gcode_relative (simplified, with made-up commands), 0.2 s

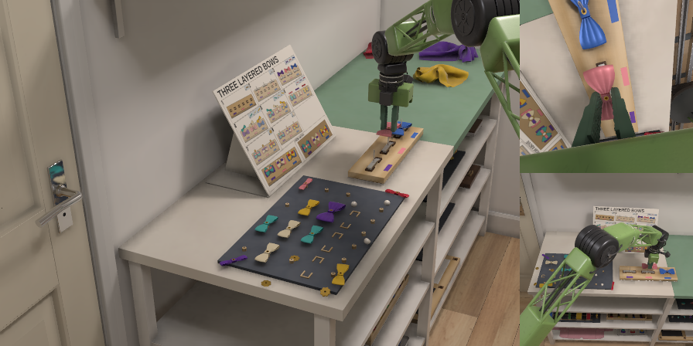R 992 -338 76, 0 0 -100, -90 -43 0, 17. Base. Camera -325 1056 910, 72 -52 -45, -60 -80 -3

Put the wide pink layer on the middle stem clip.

G91 G1 X0.9 Y0.2 Z-5.5 A0.0 B0.0 C0.0 S0.2
